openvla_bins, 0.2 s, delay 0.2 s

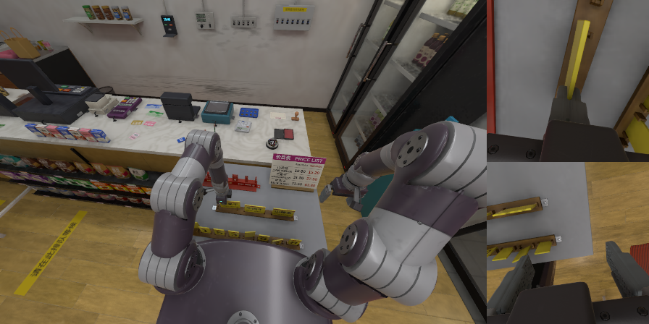R 362 149 638, 0 62 78, 99 9 -7, 94. L -105 219 893, 0 63 78, -7 78 -63, 4. Base. Camera 914, 0 -63 -78

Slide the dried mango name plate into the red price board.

128 128 128 128 128 128 255 128 115 112 128 128 128 0 128 128 128
